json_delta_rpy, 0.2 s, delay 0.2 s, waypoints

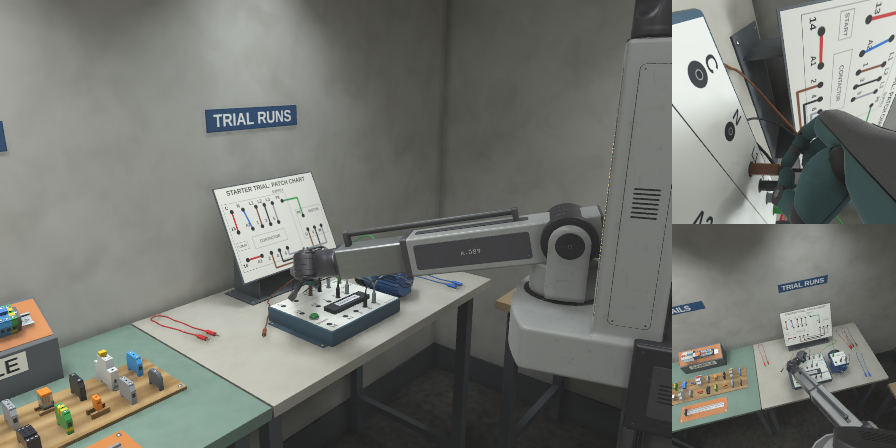R 742 -131 76, -15 -70 -69, 89 -40 21, 0, tips 16 41 101, 20 54 103, 7 33 76, -8 29 68, -18 31 60. Base. Camera 34 1213 667, 41 -88 -26, -91 -42 -1

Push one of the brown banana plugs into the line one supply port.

{"arm": {"position": {"x": 0.0, "y": 0.0, "z": 3.4}, "rotation": {"roll": -0.4, "pitch": -0.1, "yaw": 0.0}, "grip": 0.10, "thumb": {"thumb_x": 1.5, "thumb_y": -13.1, "thumb_z": 2.8}, "index": {"index_x": -2.2, "index_y": 13.5, "index_z": 2.4}, "middle": {"middle_x": -0.9, "middle_y": 4.0, "middle_z": 12.2}, "ring": {"ring_x": 0.0, "ring_y": 2.0, "ring_z": 8.6}, "little": {"little_x": -0.1, "little_y": 1.4, "little_z": 9.7}}, "base": {"forward": -0.2, "left": 0.1, "turn_left": 0.0}}
